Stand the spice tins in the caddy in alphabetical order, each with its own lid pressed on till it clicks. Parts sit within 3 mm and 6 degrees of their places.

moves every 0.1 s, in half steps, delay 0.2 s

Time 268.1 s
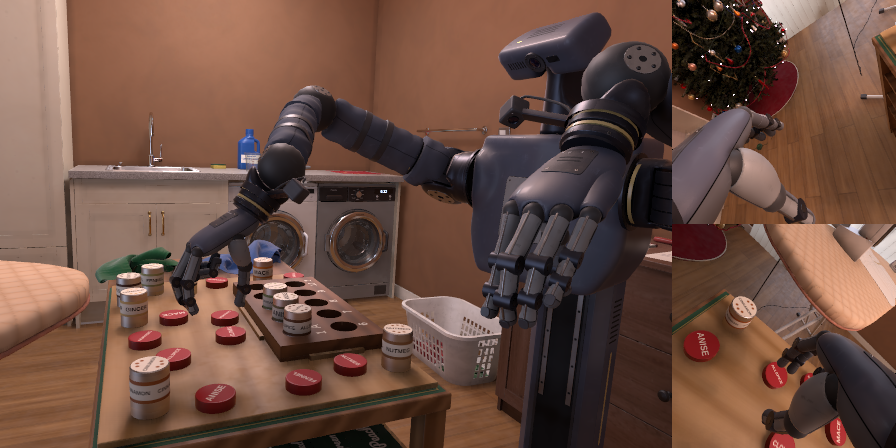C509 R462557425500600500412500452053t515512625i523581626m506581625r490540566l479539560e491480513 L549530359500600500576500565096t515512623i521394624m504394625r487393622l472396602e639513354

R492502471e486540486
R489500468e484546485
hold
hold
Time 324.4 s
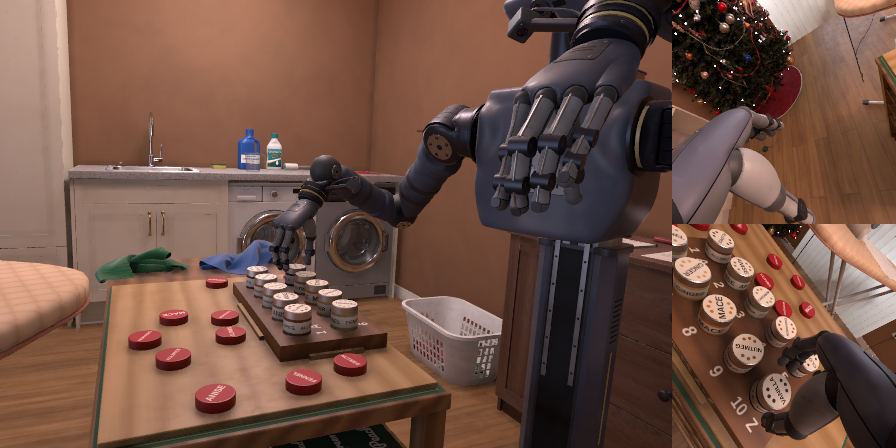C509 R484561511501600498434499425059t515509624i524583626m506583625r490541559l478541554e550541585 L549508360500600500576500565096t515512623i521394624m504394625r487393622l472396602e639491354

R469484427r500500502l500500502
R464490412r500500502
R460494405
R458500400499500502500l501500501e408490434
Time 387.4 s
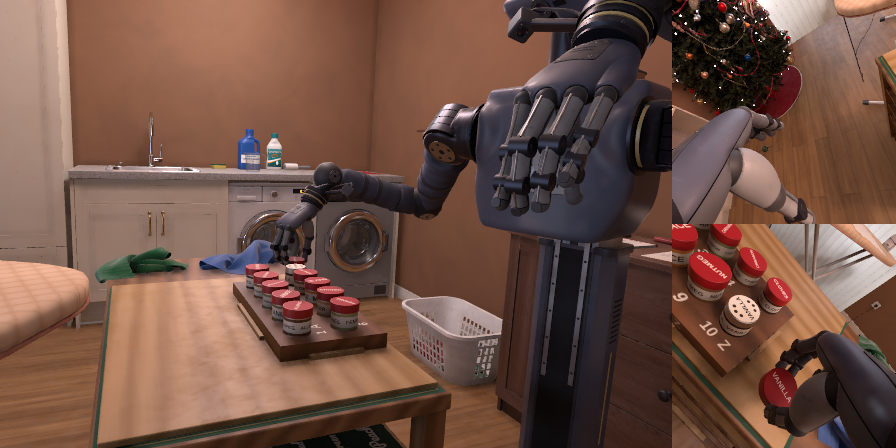C509 R481565538500600500424500435041t515518624i524574625m505574625r490540561l479539555e567535592 L549508360500600500576500565096t515512623i521394624m504394625r487393622l472396602e639491354

R509470418498478499500r500501497l500500498
R509486422498480499500
R508500430498482499500
R505510450498486499500r499501499l500501499
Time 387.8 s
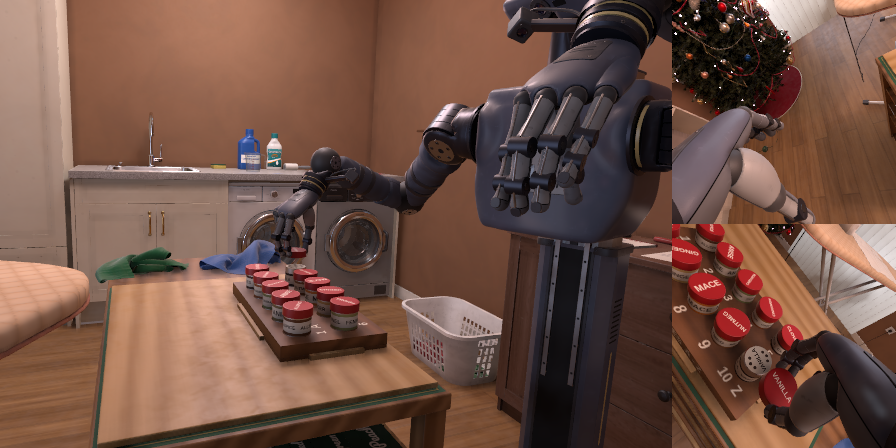C509 R483557521500600499434499425041t515518624i523574625m505574625r491541558l479540553e555532592 L549508360500600500576500565096t515512623i521394624m504394625r487393622l472396602e639491354

R503514471498492499500
R503510488
Rr500501499l500501499
hold
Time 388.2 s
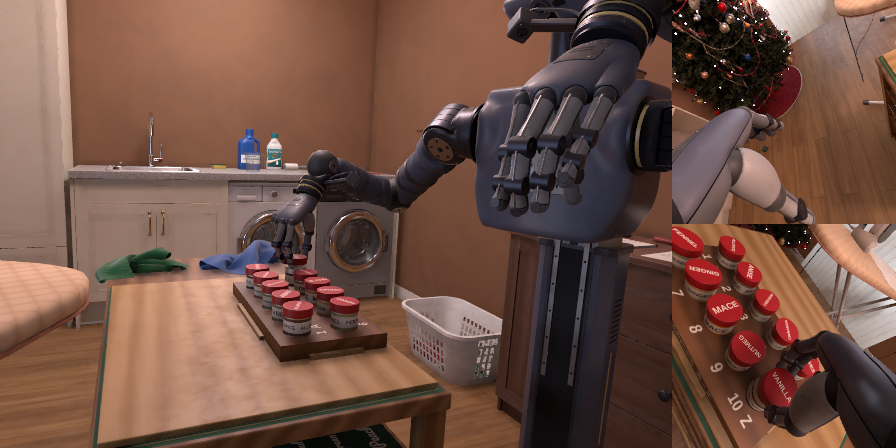C509 R484559512501600498441499420041t515518624i523574625m505574625r490542557l479541552e547531591 L549508360500600500576500565096t515512623i521394624m504394625r487393622l472396602e639491354

R500500500
hold
R500502500502500501500
R499506497
R499516497502500501500
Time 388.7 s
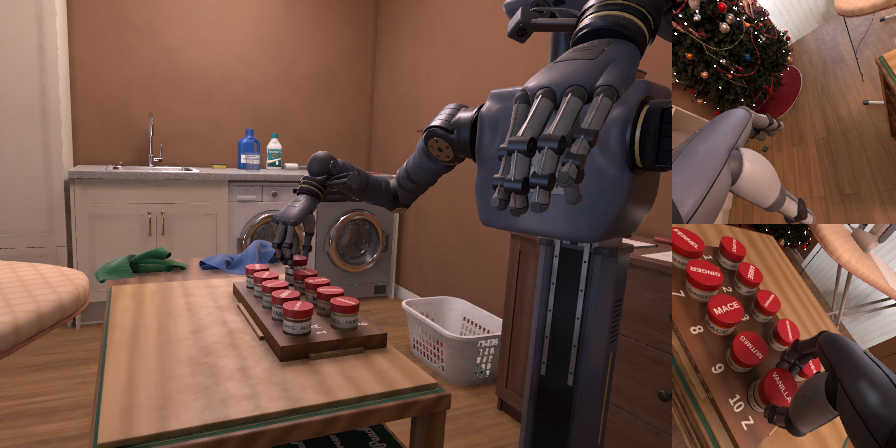C509 R484559512501600498441499420041t515518624i523574625m505574625r490542556l478541551e547531591 L549508360500600500576500565096t515512623i521394624m504394625r487393622l472396602e639491354

R500522500
R502518501
hold
hold
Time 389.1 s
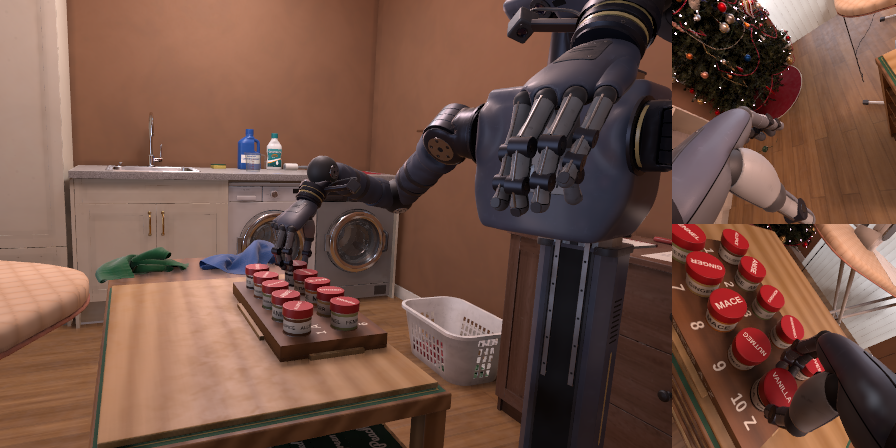C509 R484563512501600499441500420041t515518624i523574625m505574625r490542556l478541551e547531591 L549508360500600500576500565096t515512623i521394624m504394625r487393622l472396602e639491354

R500502500t502535489i498482496m501483495r500501500
Rt500512498i499494499m501494499r500501500
Rt500499500i500501500m500501500r500499500
Rt500498500i500502500m499502500r500499500
Rt500497500i500503500m499503500
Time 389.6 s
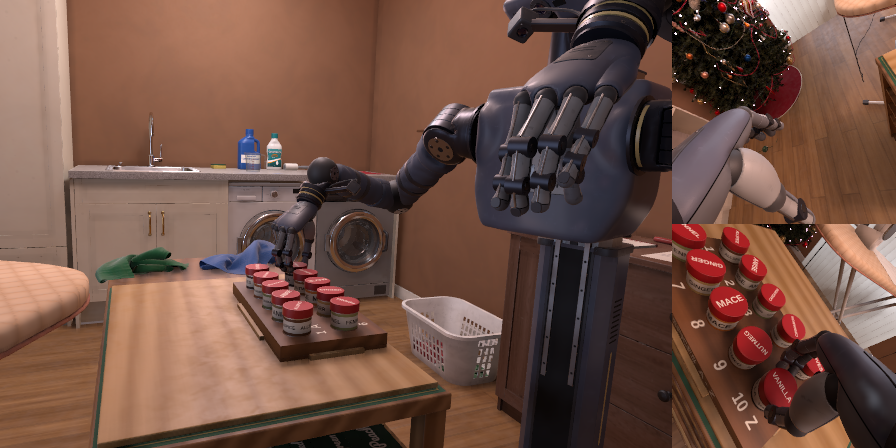C509 R484563512500600499441499420043t515517624i523575625m505575626r490543556l478541551e548532591 L549508360500600500576500565096t515512623i521394624m504394625r487393622l472396602e639491354

R501500503t500497500i500504500m500504500
R501490503t500492500i500508500m501507500r500500503l500499503
R502480501t500495500i500505500m501504500r500499503
R500474500t500498500i500502500m501502500r500499507l501498506
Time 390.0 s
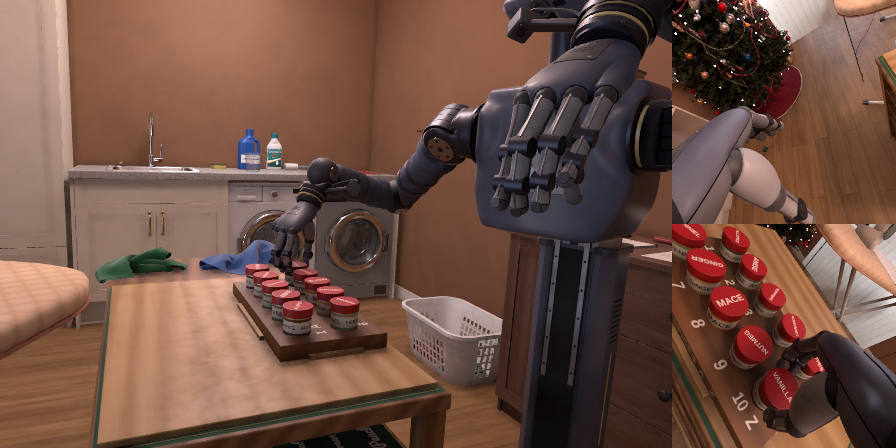C509 R484563512501600499441500420049t515514624i523578625m504578626r490542556l478541551e548532591 L549508360500600500576500565096t515512623i521394624m504394625r487393622l472396602e639491354

R500476500t500501500i500499500m501500500l500500504
R500484500l500500503
R500494500t500501500r500500502l500500502
Rr500500502
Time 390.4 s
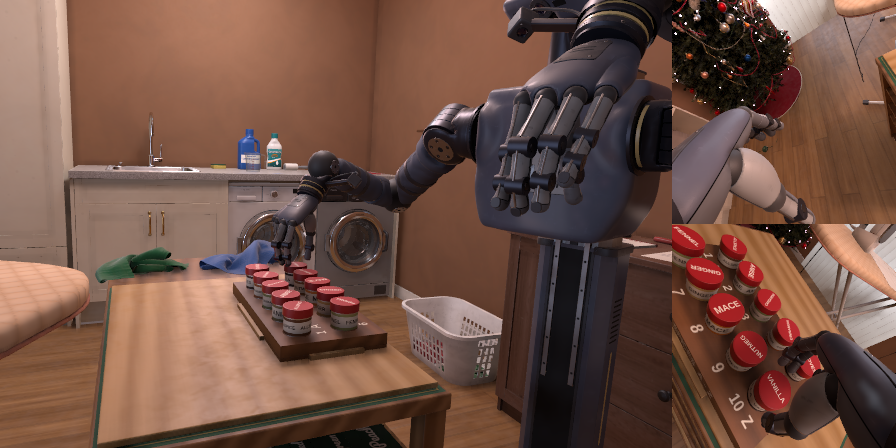C509 R484559512501600499441499420058t515510624i524583625m506582625r490541563l478540556e547531591 L549508360500600500576500565096t515512623i521394624m504394625r487393622l472396602e639491354

hold
Rr500500502l501500501
hold
R496498499t500508500i500492500m500491500
R491494496500498500500t500512500i500488500m500488500
R483492493500496500500t500512500i500488500m500488500l500499501
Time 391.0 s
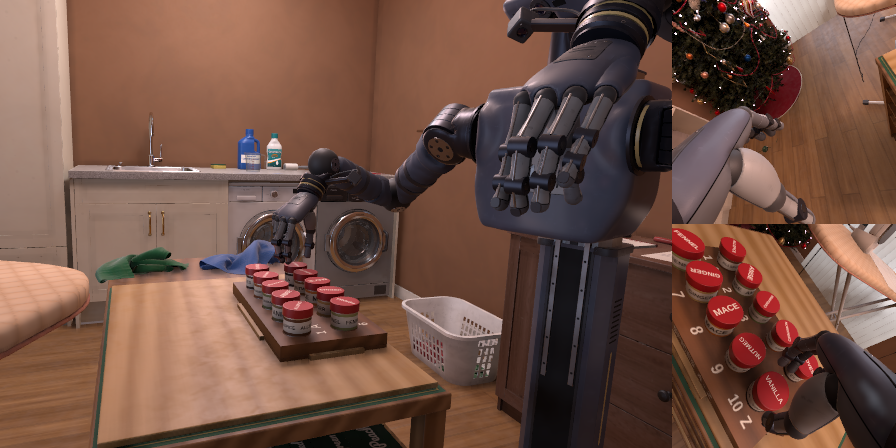C509 R484558512501600499441500420057t515511624i524583625m506582625r490541566l479540559e546531591 L549508360500600500576500565096t515512623i521394624m504394625r487393622l472396602e639491354

R473492487500492500500t500511500i500488500m500487500e461478500
R464494483500490500500t500510500i500495500m500494500
R457496483502490501500t500504500i500494500m500494500
R455498482502490501500t500504500i500496500
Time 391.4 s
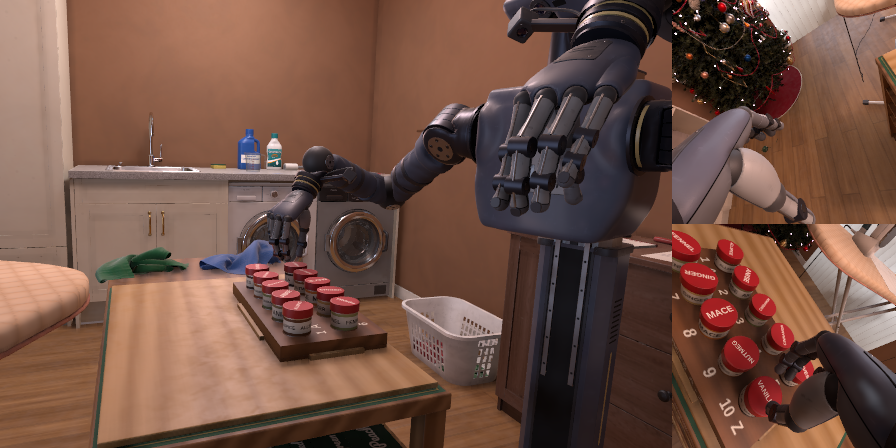C509 R480556510501600499444500417026t515525625i524567626m506566626r490541566l479539560e538527591 L549508360500600500576500565096t515512623i521394624m504394625r487393622l472396602e639491354

R458500481500488500500t500505498i500496499m500496498r500500499l500500499
R460504482499488502500t502517495i499492498m500492497r500500497l500501498
R462506483499490502500t500501500i500499500m500501500r500499500l500501500
R469508486500492500500i500502501r500500501l500500501
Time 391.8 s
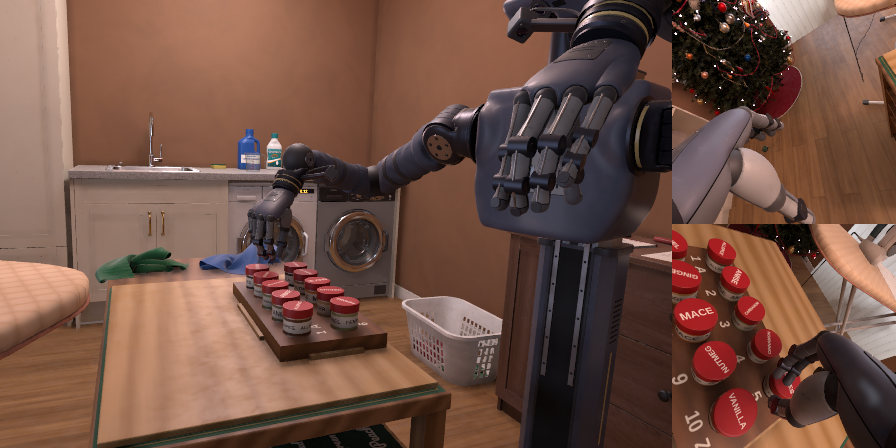C509 R472556506501600500450500413017t515530624i524562625m506562625r490541566l479539560e530522589 L549508360500600500576500565096t515512623i521394624m504394625r487393622l472396602e639491354

R480510490500496500500
R491520496m500501501
R498536499
R500536500
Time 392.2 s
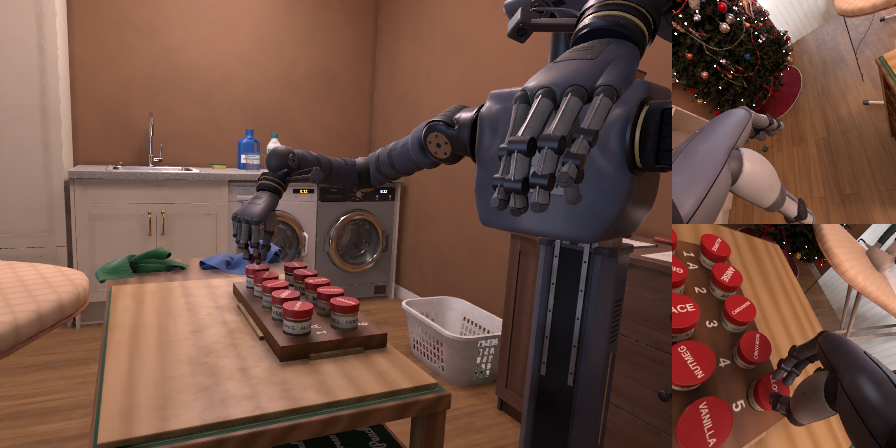C509 R465558503501600500455501411014t515532624i523562625m506562625r490540566l478539560e523517587 L549508360500600500576500565096t515512623i521394624m504394625r487393622l472396602e639491354

R501536503
R501522503i501501500
R501494503
R506478490
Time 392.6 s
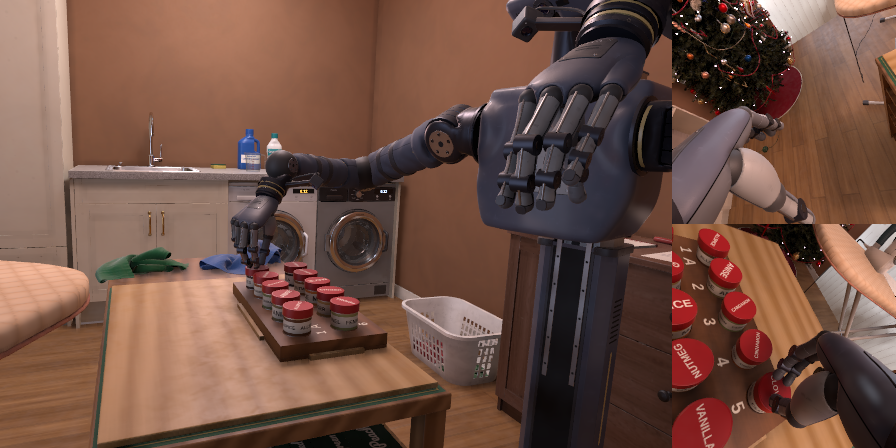C509 R465560503499600500455499411015t515531624i523561625m506562625r490540566l478539560e523517587 L550507360500600500576500565096t515512623i521394624m504394625r487393622l472396602e639491354

R519472462e478470496
R531482439
R532498429499498502500
R522510444
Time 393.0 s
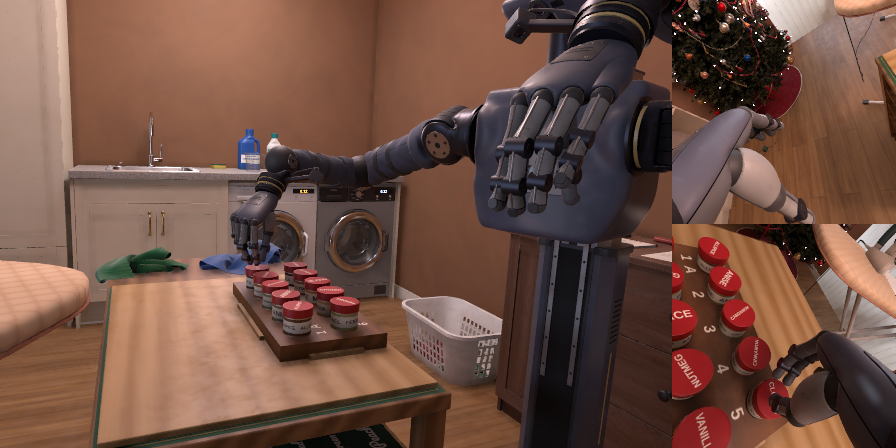C509 R467556498500600500455500411016t515531624i524562625m506562626r490540566l478539560e518511586 L549507360500600500576500565096t515512623i521394624m504394625r487393622l472396602e639491354

R511518472
R506524491e490484494
R503534499e497502497
R500534500e500514496
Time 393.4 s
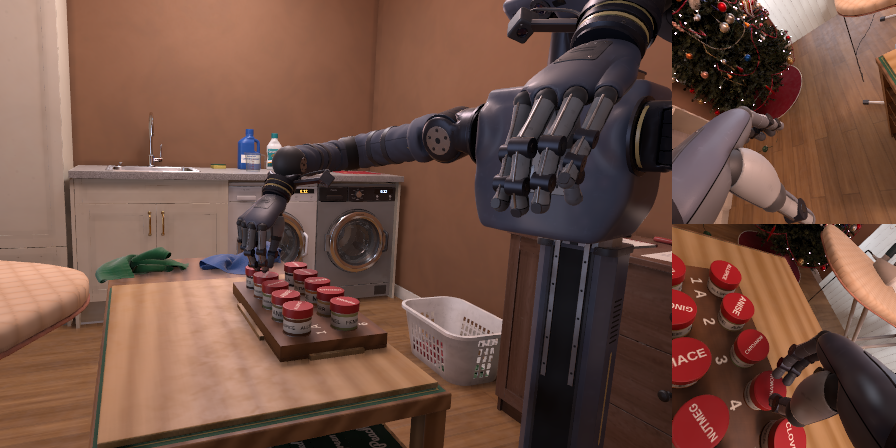C509 R471558489500600501456500410016t515531624i524562625m506562626r490540566l478539560e513503583 L549508359500600500576500565096t515512623i521394624m504394625r487393622l472396602e639491354

R501536503m500501500e503522497
R500522504e502504501
R499494504t501501500e507510505
R504478491e501522496
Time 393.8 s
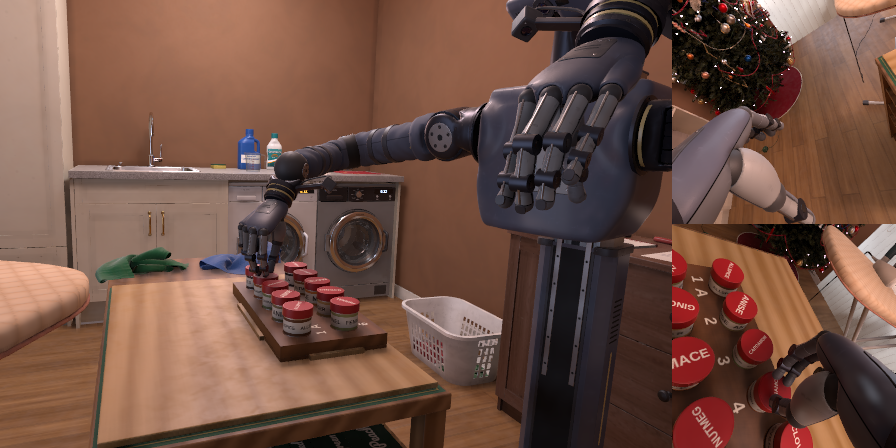C509 R471560488499600500456499410016t514531624i524562625m506561625r490540566l478539560e512503583 L550507360500600500576500565096t515512623i521394624m504394625r487393622l472396602e639491354

R514474471i499500500e494542483
R522482455e488562470
R525496441e483576455
R526506433i500499500
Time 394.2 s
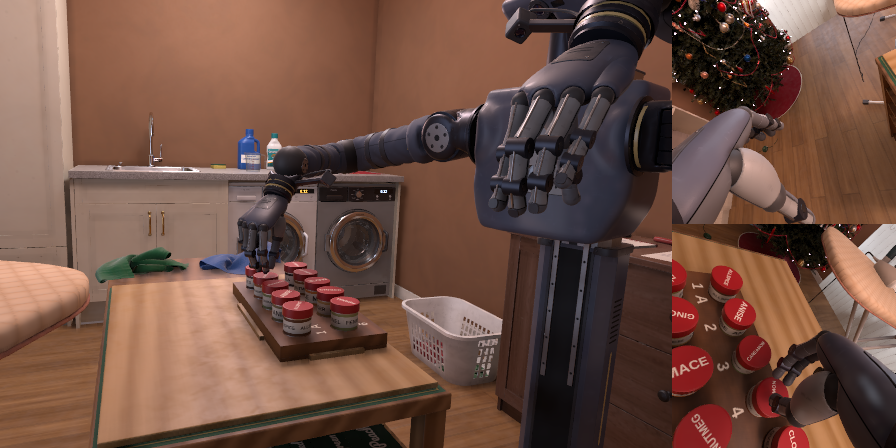C509 R473557484500600500456500410016t515531624i524563625m506562625r490540566l478539560e511511580 L549508360500600500576500565096t515512623i521394624m504394625r487393622l472396602e639491354

R519512452
R511518478
R503528497
R502536501
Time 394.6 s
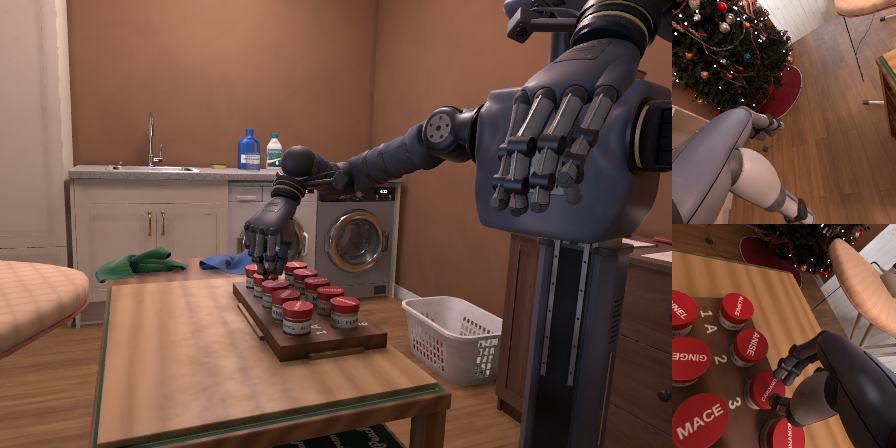C509 R478558473500600500456500410015t515532624i523562625m506562625r490540566l478539560e509522571 L549508359500600500576500565096t515512623i521394624m504394625r487393622l472396602e639491354

R499536502
Ri501501500
R499510504t501503500i500499500m500499500
R500484500t501510498i500495499m500496499r500500497l501501498
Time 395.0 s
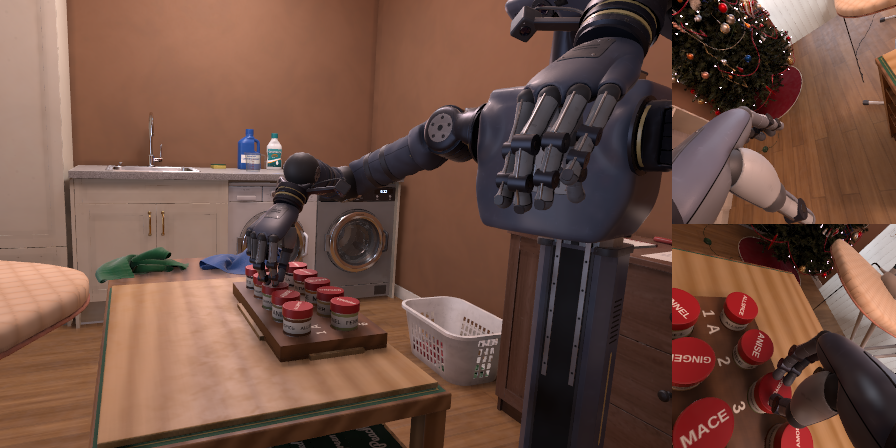C509 R478560473499600499456498410015t515531624i523562625m506562625r490540566l478539560e509523571 L550507360500600500576500565096t515512623i521394624m504394625r487393622l472396602e639491354

R509474478t502516495i499491498m500492497
R522474451t500497501i500502500m500501500r500500501l501500500
R532490435r500500502l500499501
R529502432m500505502
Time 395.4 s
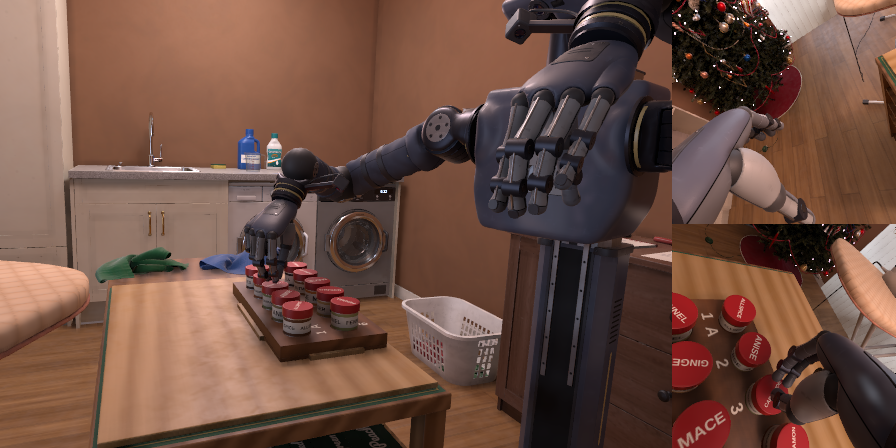C509 R479557470500600500456500410000t516543621i523556624m506557623r490540564l479540558e506526566 L549508360500600500576500565096t515512623i521394624m504394625r487393622l472396602e639491354

R518510455
hold
R502502501
hold
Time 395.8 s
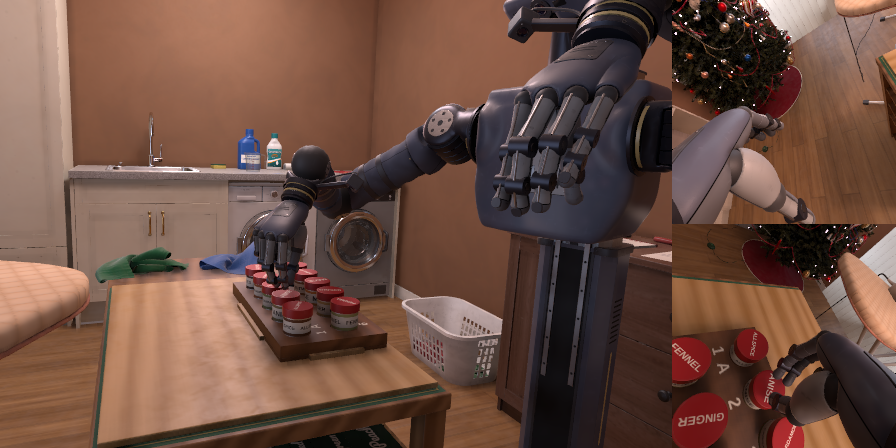C509 R484557458500600500456500410015t515532624i523562625m506562625r490540566l479539559e505533556 L549508359500600500576500565096t515512623i521394624m504394625r487393622l472396602e639491354

hold
R501496498
R501494498
R501502498
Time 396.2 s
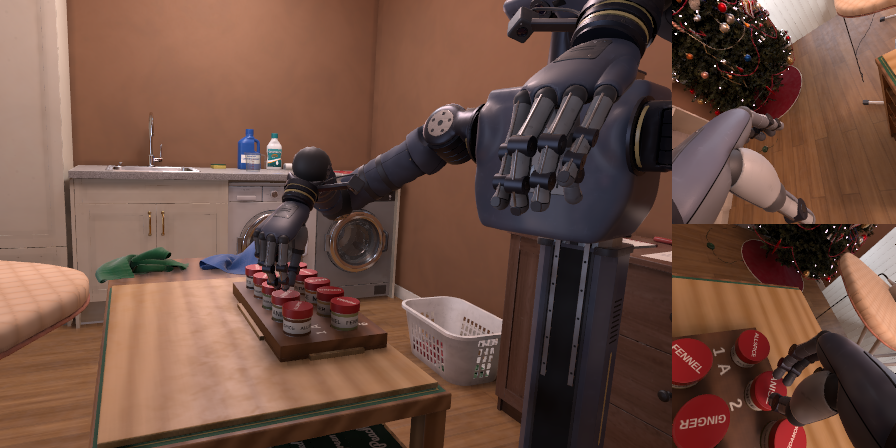C509 R484557458500600500456500410015t515532624i523562625m506562625r490540566l479539559e505533556 L549508360500600500576500565096t515512623i521394624m504394625r487393622l472396602e639491354

R501514498
R501532498
R501542498
R500534500
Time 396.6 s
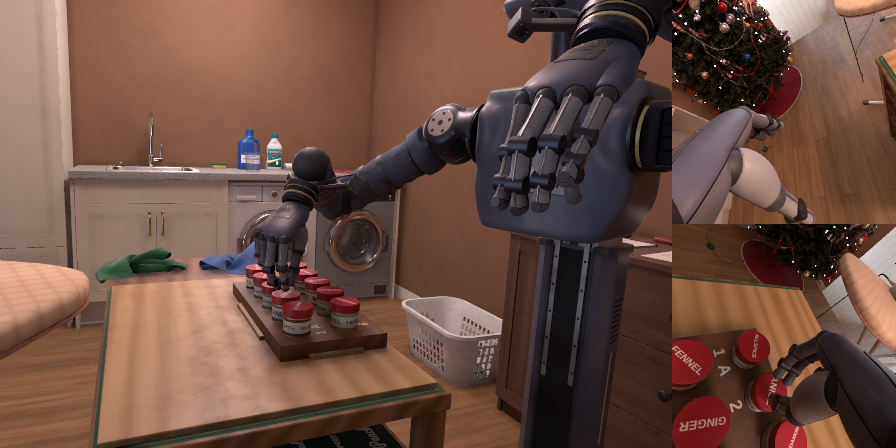C509 R484559458500600500456500410015t515532624i523562625m506562625r490540566l479539559e505534556 L549508360500600500576500565096t515512623i521394624m504394625r487393622l472396602e639491354

hold
R497508501
R501482496
R510474474501502498500i500499501
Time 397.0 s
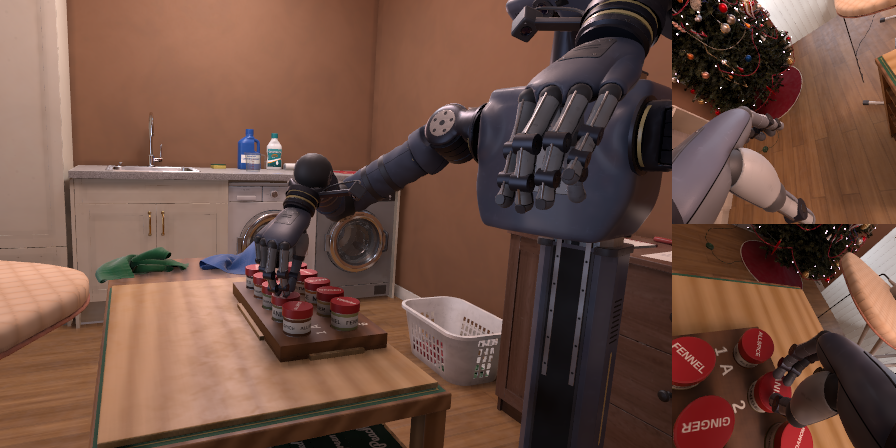C509 R484560458499600499456499410015t515532624i523562625m506562625r490540566l479539559e506534556 L550507360500600500576500565096t515512623i521394624m504394625r487393622l472396602e639491354

R522476449
R530490435
R528504434
R518514455i500500499
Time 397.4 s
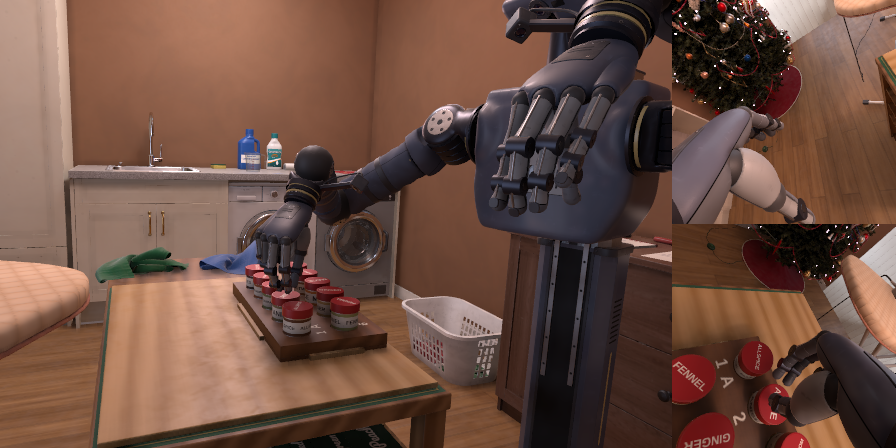C509 R487556451501600500455501411015t515532624i523562626m506562625r490540566l479539559e503537545 L549507360500600500576500565096t515512623i521394624m504394625r487393622l472396602e639491354

R507520481
R501530498
R501536503
R501536503
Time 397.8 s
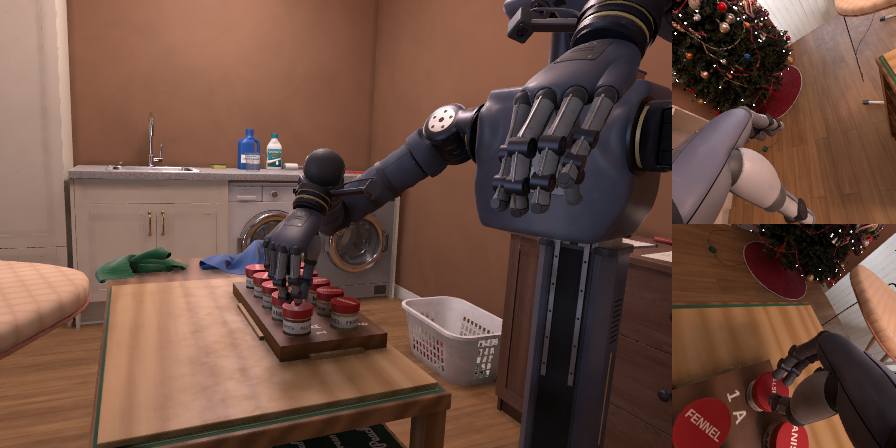C509 R491559443501600501455501411015t515532624i523562625m506562625r490540566l479539559e503541539 L549508360500600500576500565096t515512623i521394624m504394625r487393622l472396602e639491354

R499532502
R499508502i501501501
R505482504m501501501
R535474516
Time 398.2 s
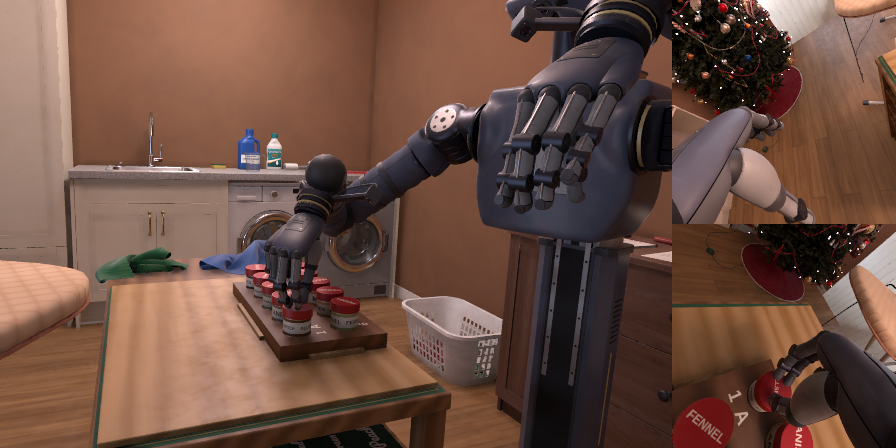C509 R491560443500600499455499411015t515531624i523562625m506562625r490540566l479539559e504541539 L550507360500600500576500565096t515512623i521394624m504394625r487393622l472396602e639491354

R567476531
R588492539
R585504536i499499500m499500500
R553514523
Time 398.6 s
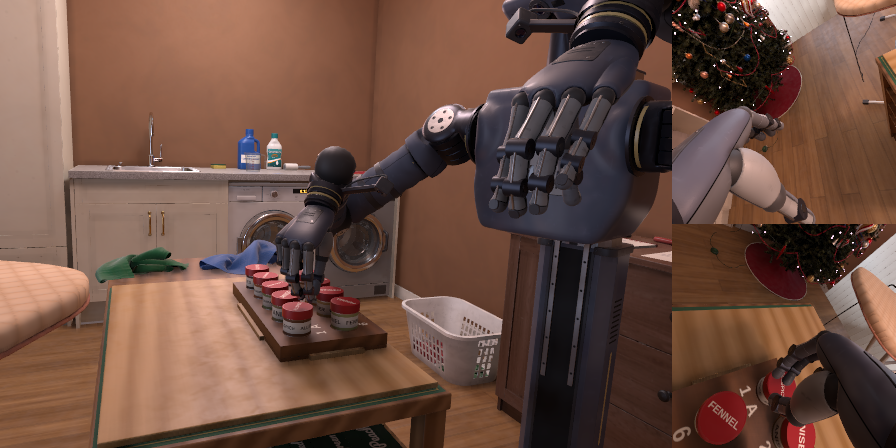C509 R500556447500600500455500411016t515532624i524563626m507563626r490540566l479539559e505541543 L549508360500600500576500565096t515512623i521394624m504394625r487393622l472396602e639491354

R522520509
R506532502
R500538500
R499536502t500501500
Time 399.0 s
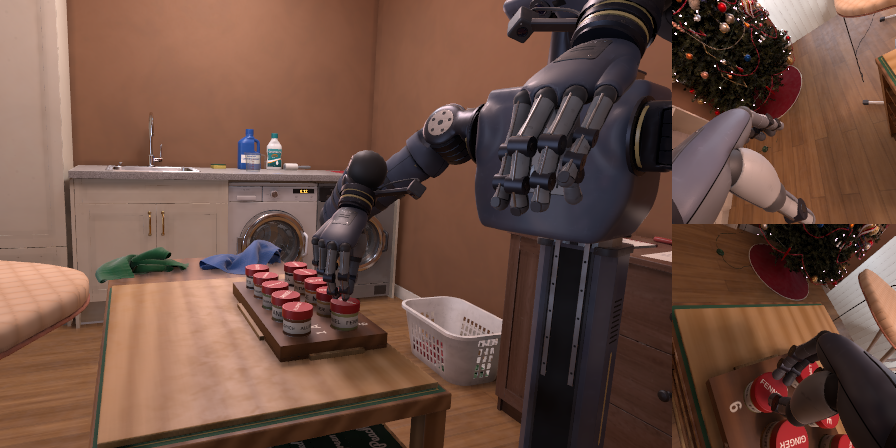C509 R510559451500600500455500411016t515532624i523562626m506563626r490540566l479539559e507543545 L549508360500600500576500565096t515512623i521394624m504394625r487393622l472396602e639491354

R497532501i501501500
R497508501i501501500m501500500
R496482505
R487474527
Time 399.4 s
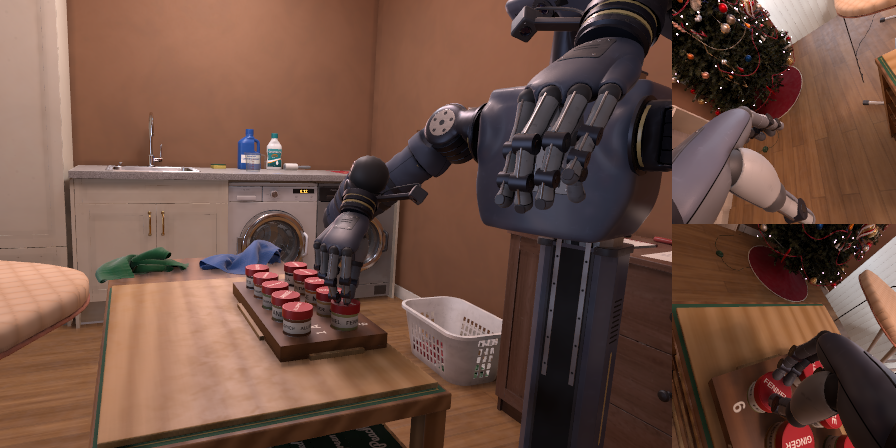C509 R510560451500600499455499411016t515531624i523562625m506562625r490540566l479539559e508543546 L550507360500600500576500565096t515512623i521394624m504394625r487393622l472396602e639491354

R479476552
R475492570
R474504567
R480514544
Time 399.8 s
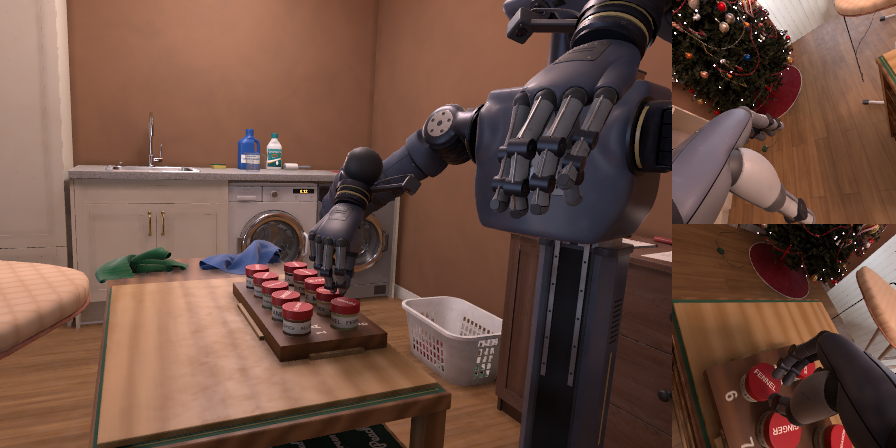C509 R507556458500600500455501411015t515532625i524562625m507562625r490540566l479539559e507536557 L549508360500600500576500565096t515512623i521394624m504394625r487393622l472396602e639491354

R491520518
R497530503
R500538500
R500534500i500501500
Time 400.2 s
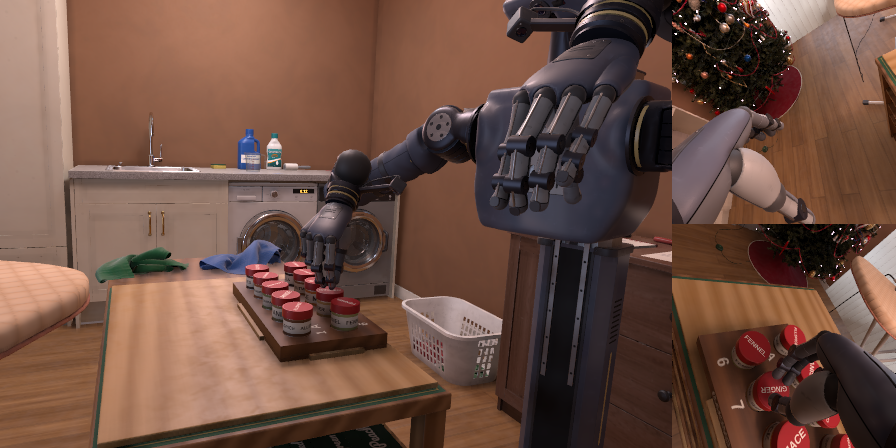C509 R504559466501600500455500411015t515532625i524562625m507562625r490540566l479539559e509531566 L549508360500600500576500565096t515512623i521394624m504394625r487393622l472396602e639491354

R500532500
R498508499
R496482505m499500500
R487474527
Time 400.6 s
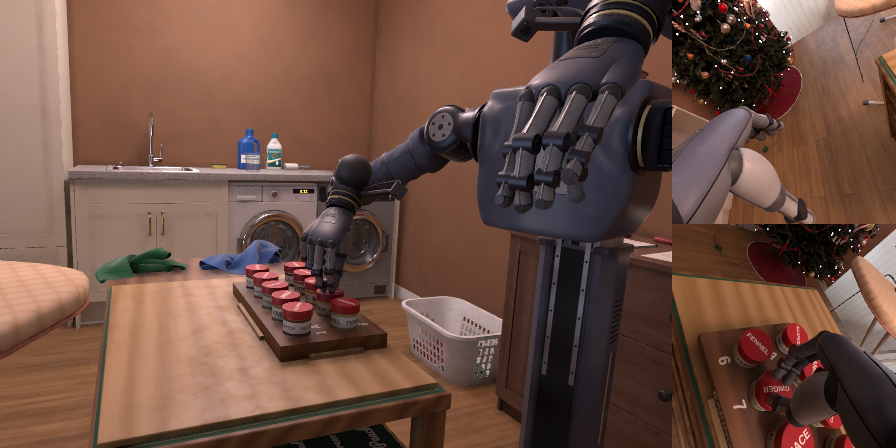C509 R504560466500600500455500411015t515532624i524562625m507562625r490540566l479539559e510531566 L550507360500600500576500565096t515512623i521394624m504394625r487393622l472396602e639491354

R479476552
R478490560
R476502555
R479510543e501362548
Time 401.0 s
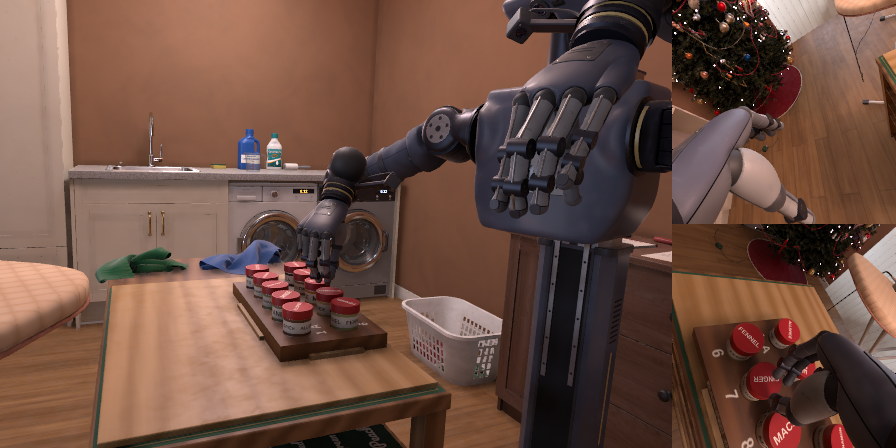C509 R501556472501600501455501411015t515532625i524562625m506562625r490540566l479539559e510523573 L549508359500600500576500565096t515512623i521394624m504394625r487393622l472396602e639491354

R488514525e495394524
R496520509e498464506
R499532504e507526503
R499536502
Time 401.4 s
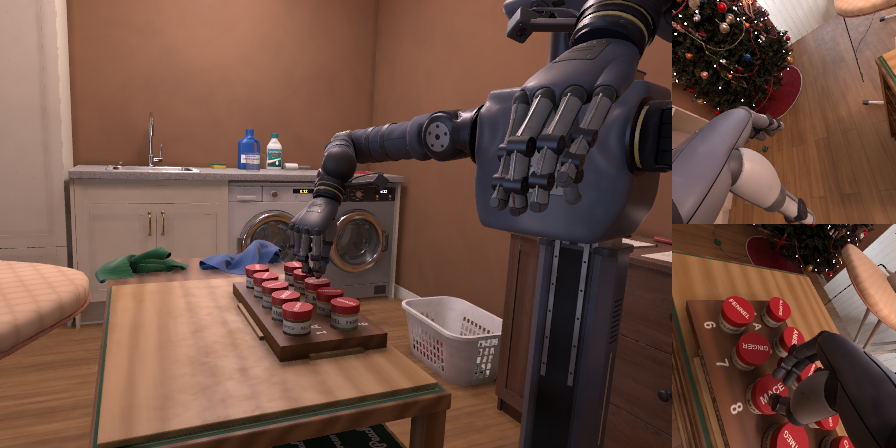C509 R497558481500600500455501411015t515532625i524562625m506562625r490540566l479539559e511499582 L549508360500600500576500565096t515512623i521394624m504394625r487393622l472396602e639491354

R499534504
R499528504
R499502504m501501500
R499480504501500498500i500500501
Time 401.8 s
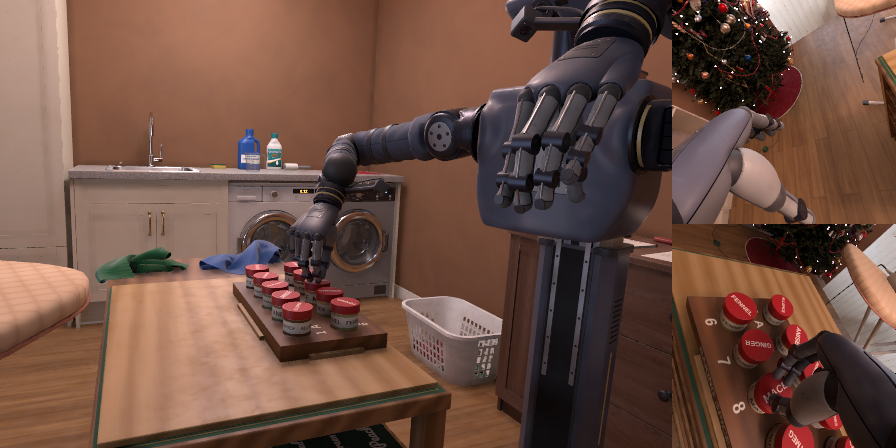C509 R497560481500600500455499410016t515531624i524562625m506562625r490540566l479539559e511502583 L550507360500600500576500565096t515512623i521394624m504394625r487393622l472396602e639491354

R492476514e487368490 Le498500499
R490482530e497346486
R485488539e513374488
R482496545
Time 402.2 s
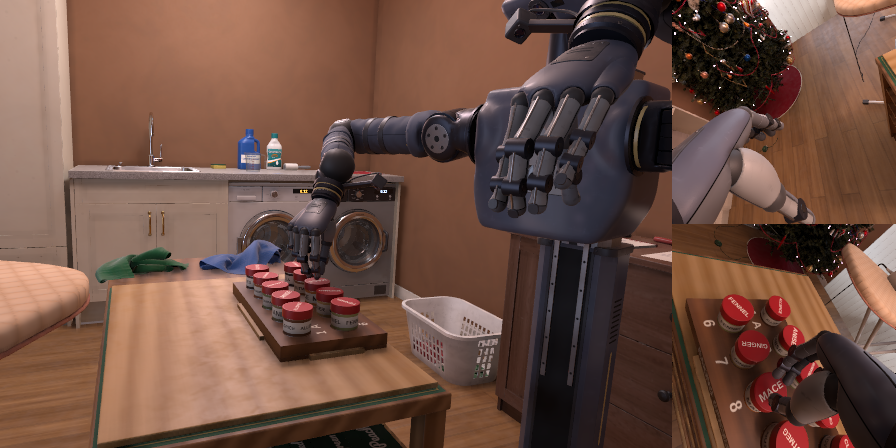C509 R496557483501600500456501410016t515532625i524562626m507563625r490540566l479539559e510479581 L549508360500600500576500565096t515512623i521394624m504394625r487393622l472396602e639491354

R473504556
R473510556
R486516535
R496524511
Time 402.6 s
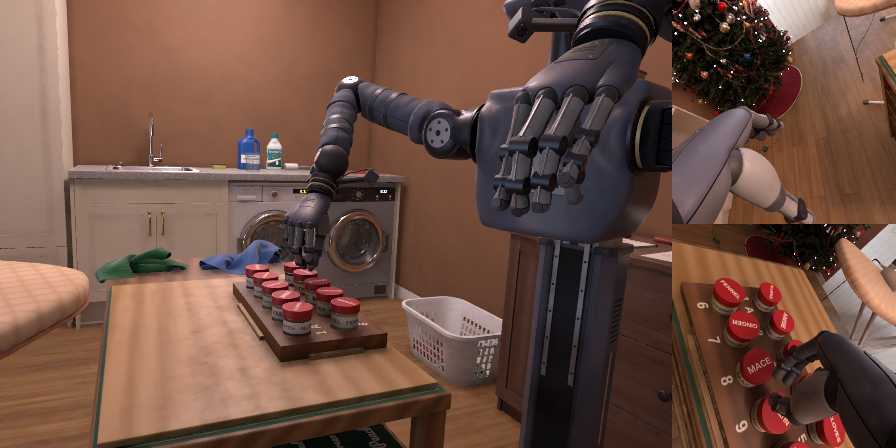C509 R492556492500600500455500410016t515532625i524562626m507563625r490540566l479539559e513464580 L549508360500600500576500565096t515512623i521394624m504394625r487393622l472396602e639491354

R500534500
R500536500
R499536504i500502500m500500501
R499524504
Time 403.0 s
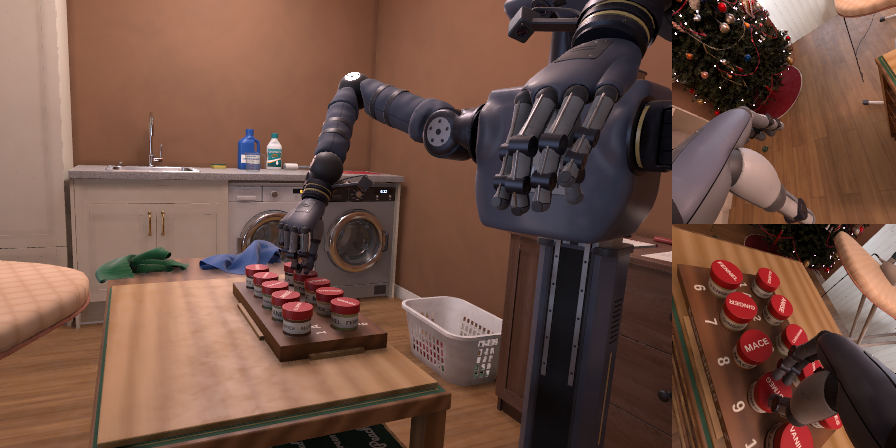C509 R491560496500600499456500410016t515530625i524561625m507562625r490540566l479539559e514463581 L549507360500600500576500565096t515512623i521394624m504394625r487393622l472396602e639491354

R496496505m499499501
R497480503t501502500
R500480500t500501500
hold
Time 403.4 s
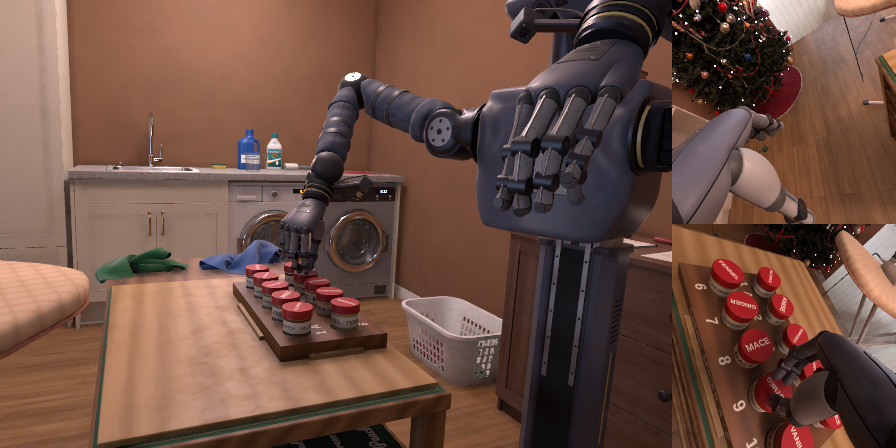C509 R491560497501600501456501410016t515531624i523562625m507563626r490540566l479539559e514462580 L549508360500600500576500565096t515512623i521394624m504394625r487393622l472396602e639491354

Rt500499500
R498500499
hold
hold
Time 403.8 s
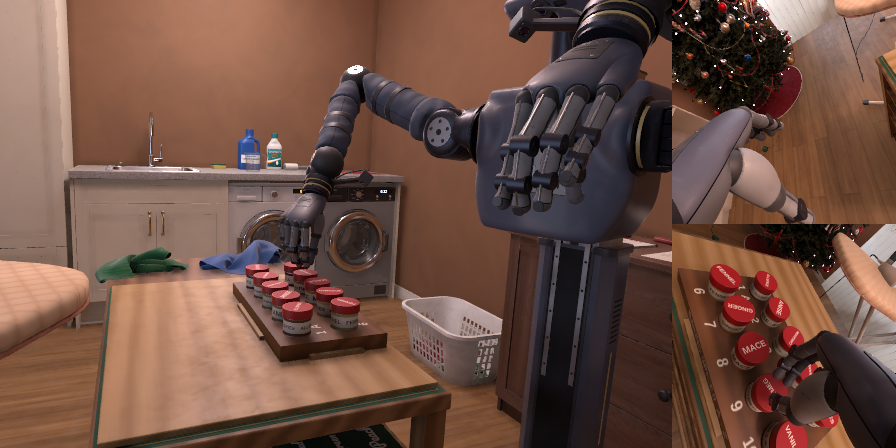C509 R491557497500600500455500410015t515532624i523562625m506562626r490540566l479539559e515459579 L549507360500600500576500565096t515512623i521394624m504394625r487393622l472396602e639491354

hold
hold
R499500502
hold
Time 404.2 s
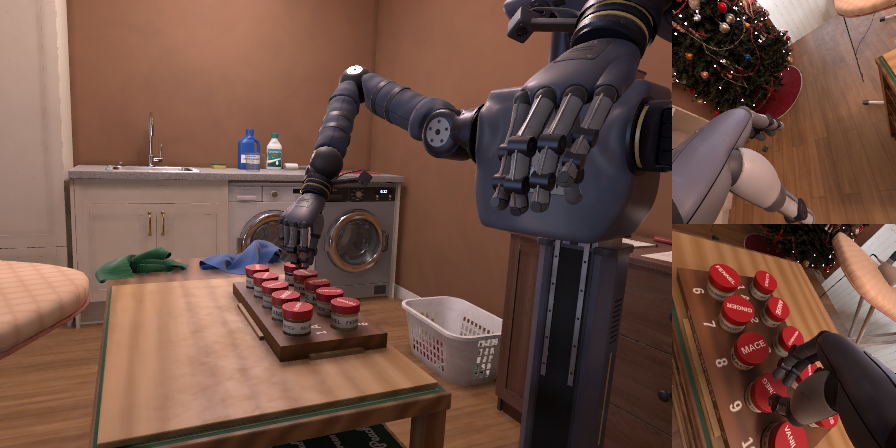C509 R490557497500600500455500410016t515531624i523562625m506562626r490540566l479539559e515459579 L549508360500600500576500565096t515512623i521394624m504394625r487393622l472396602e639491354

hold
R502500501
hold
R499500502
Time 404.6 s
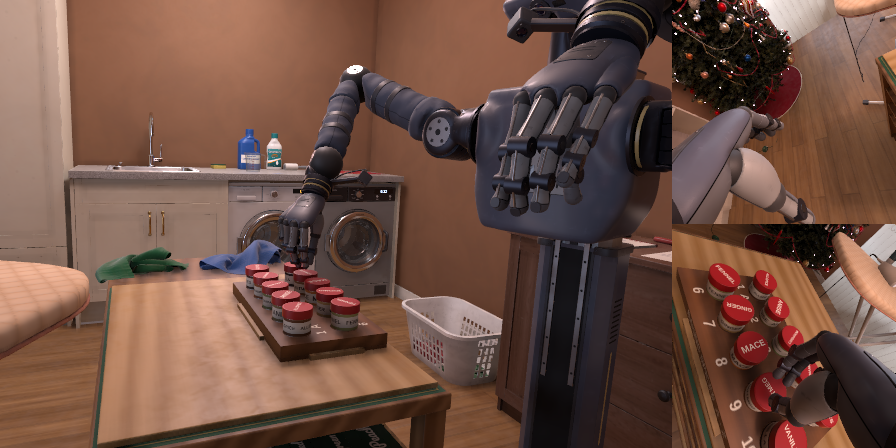C509 R490557497500600500455500410016t515531624i523562625m506562626r490540566l479539559e516459579 L549508360500600500576500565096t515512623i521394624m504394625r487393622l472396602e639491354

R495496513
R489494528
R481496548
R474500567
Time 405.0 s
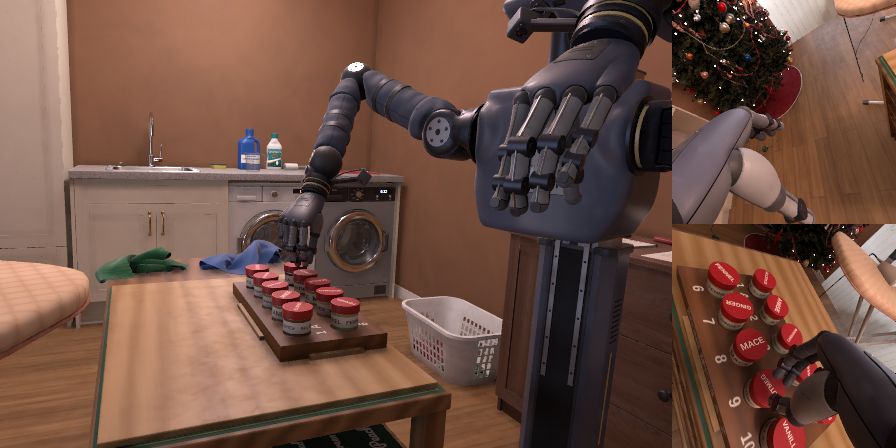C509 R489556500500600500456500410016t515531624i523562625m506562626r490540566l479539559e517455578 L549508360500600500576500565096t515512623i521394624m504394625r487393622l472396602e639491354

R476506560
R483516538
R491532518
R497542507
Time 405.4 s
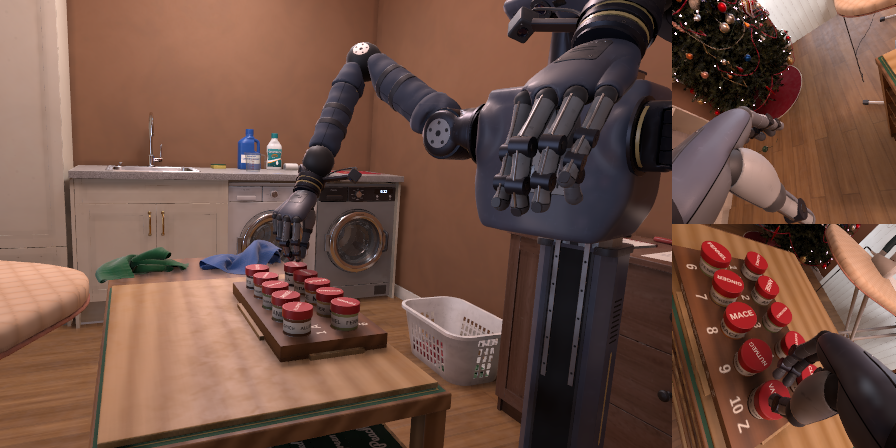C509 R485558511500600500456500410016t515531624i523562625m506562626r490540566l479539559e519446573 L549508360500600500576500565096t515512623i521394624m504394625r487393622l472396602e639491354

R501534503m501501500
R500532504502500501500t500502500
R500510504i501500500
R499484504
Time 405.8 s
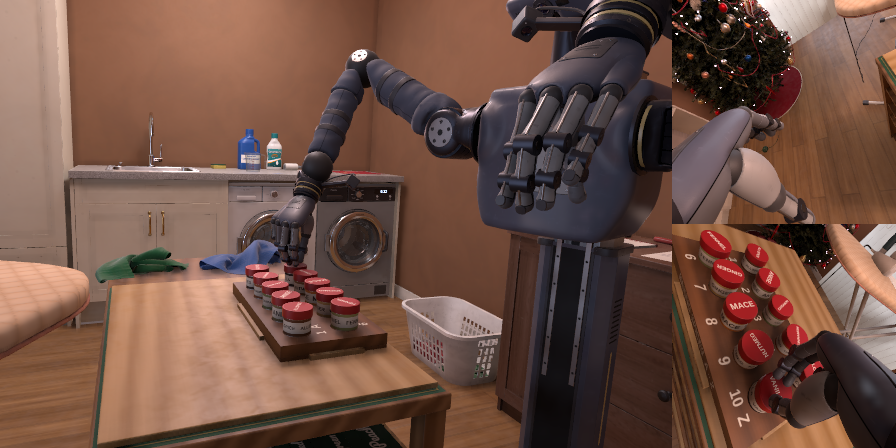C509 R484560511499600500456499410016t514530624i523562625m506561625r490540566l479539559e518450576 L550507360500600500576500565096t515512623i521394624m504394625r487393622l472396602e639491354

R497478501t501503499i500498499m500499499
Rt500499500i500499500m499500500
R504494500
Rt500498501
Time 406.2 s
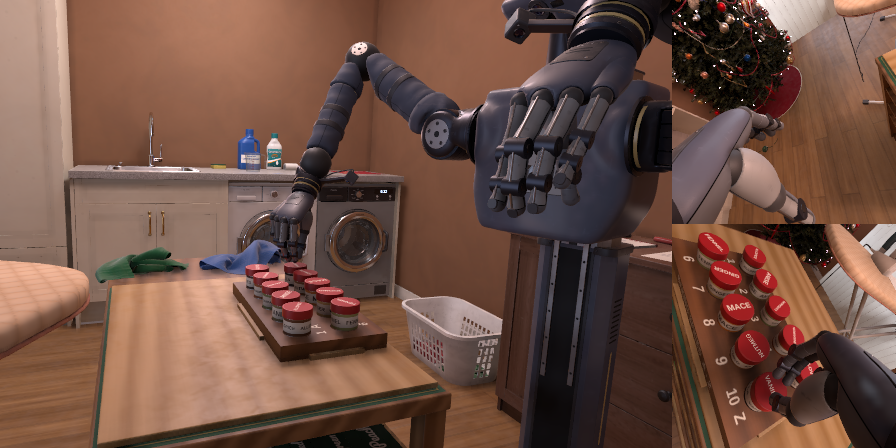C509 R484557512500600500456500410013t515533624i524562625m506561625r490540566l479539559e519445573 L549508360500600500576500565096t515512623i521394624m504394625r487393622l472396602e639491354

hold
Rm501500500
hold
R501500498
